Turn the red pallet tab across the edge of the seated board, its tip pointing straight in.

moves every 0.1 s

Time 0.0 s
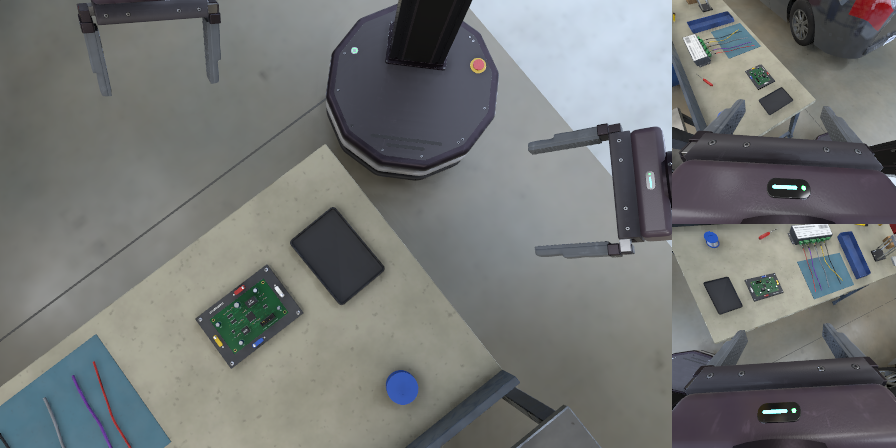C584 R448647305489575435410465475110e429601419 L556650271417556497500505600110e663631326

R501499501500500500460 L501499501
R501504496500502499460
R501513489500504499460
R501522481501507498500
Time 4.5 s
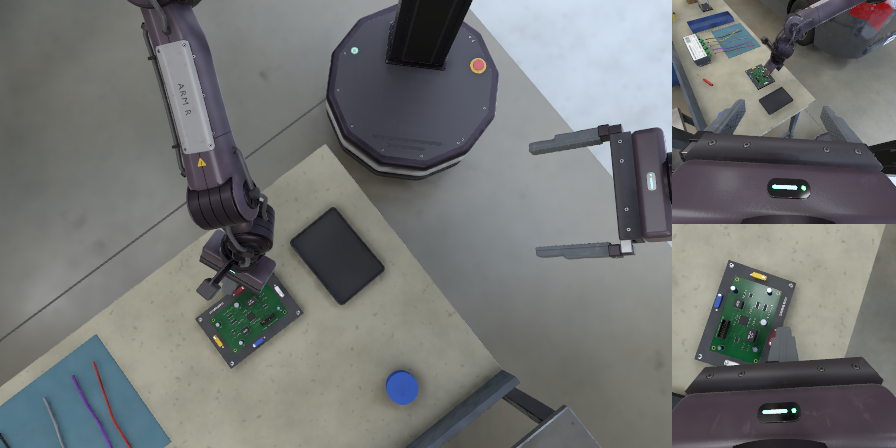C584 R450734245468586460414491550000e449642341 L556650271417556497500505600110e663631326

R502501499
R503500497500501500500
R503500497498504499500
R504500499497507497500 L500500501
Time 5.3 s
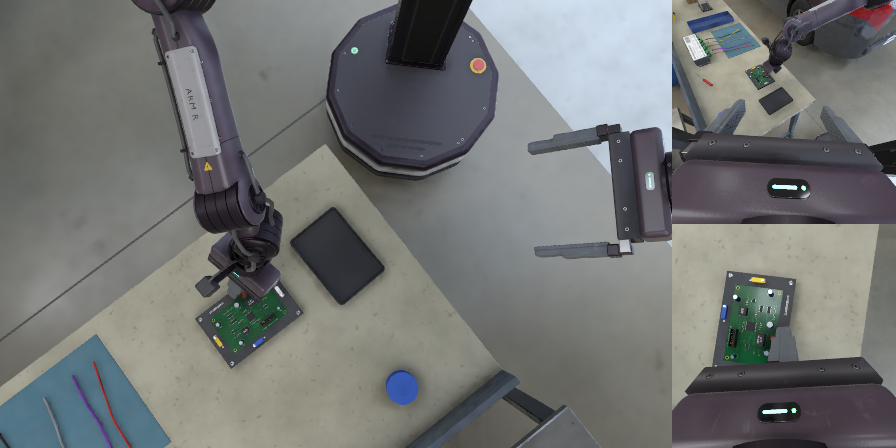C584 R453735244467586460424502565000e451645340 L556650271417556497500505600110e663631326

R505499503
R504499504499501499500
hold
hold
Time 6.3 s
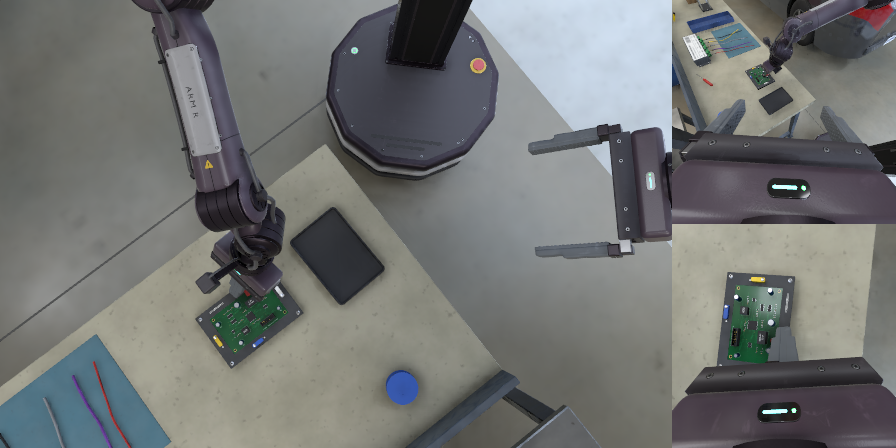C584 R454734244468586460426504567000e451645341 L556650271417556497500505600110e663631326

R498477503500500500540
R499469507500501500540
R500463512500500500540
R502462515500500500540
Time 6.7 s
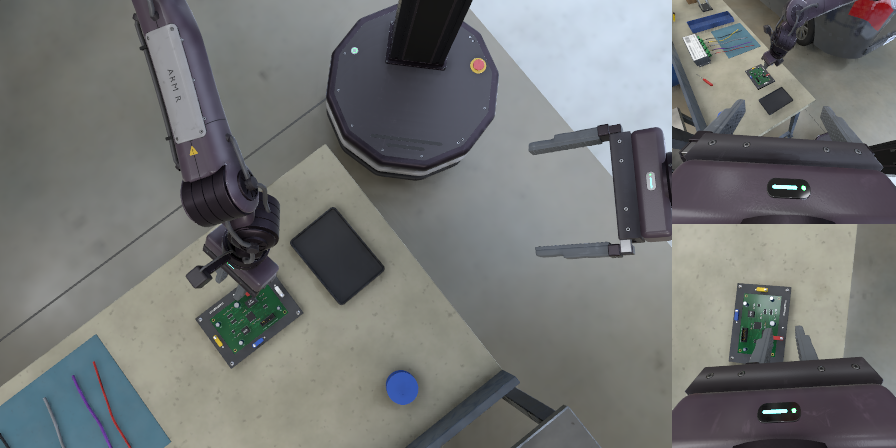C584 R454721247468586460426503567039e445641344 L556650271417556497500505600110e663631326

R503465516500500500540
R502474513500500500527
R502484510
R502492506
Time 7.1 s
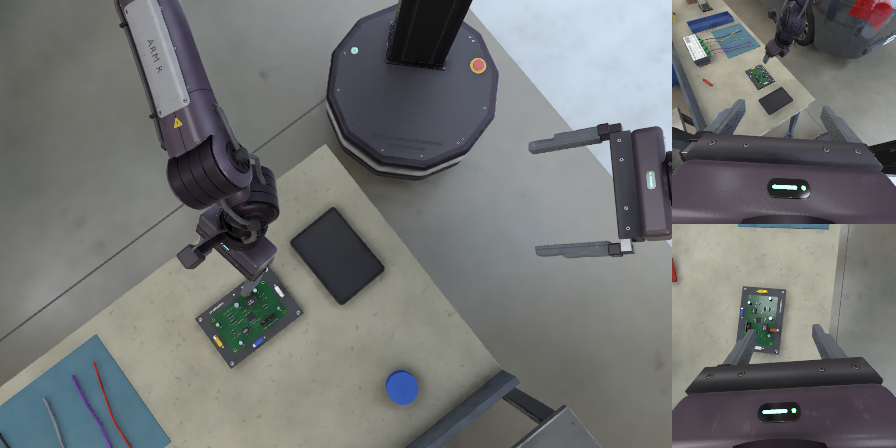C584 R455710252468585459426504567080e440638348 L556650271417556497500505600110e663631326

R500497502
hold
hold
hold
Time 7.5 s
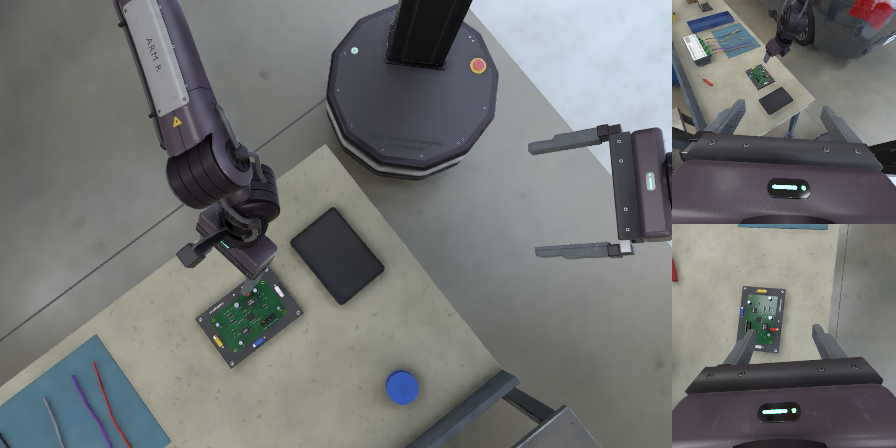C584 R455709253468586460426504567080e440638348 L556650271417556497500505600110e663631326

hold
hold
hold
hold
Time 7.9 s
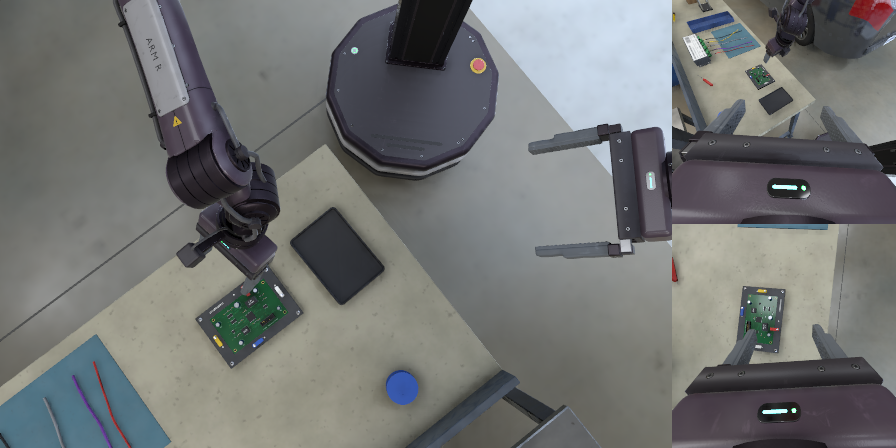C584 R455709253468586460426504567080e440638348 L556650271417556497500505600110e663631326

hold
hold
hold
hold
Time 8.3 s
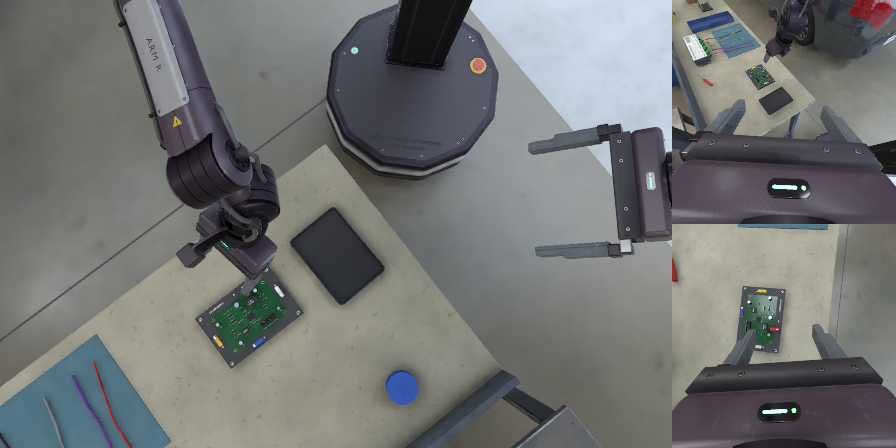C584 R455709253468586460426504567080e440638348 L556650271417556497500505600110e663631326

done
